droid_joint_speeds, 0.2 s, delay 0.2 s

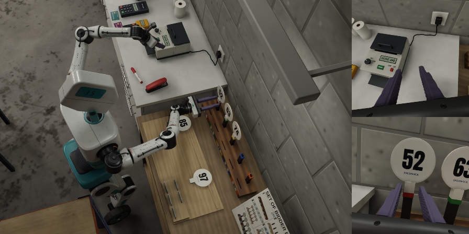R joints 82 4 -120 58 -1 -70 -58, 781 -112 148, 97 -24 -1, -24 -97 0, 42. L joints 129 46 -107 88 88 -77 -131, 618 291 360, 61 8 -79, 13 -99 0, 44. Torso joints 346. Base. Camera -90 -935 2058, 28 39 -88, 86 -51 4

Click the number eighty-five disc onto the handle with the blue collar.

[0.26, 0.34, 0.44, 0.79, 1.15, -0.07, -0.71, 0.67, 0.00, 0.00, 0.00, 0.00, 0.00, 0.00, 0.00, 0.66, 0.000, 0.000, 0.000, 0.00]
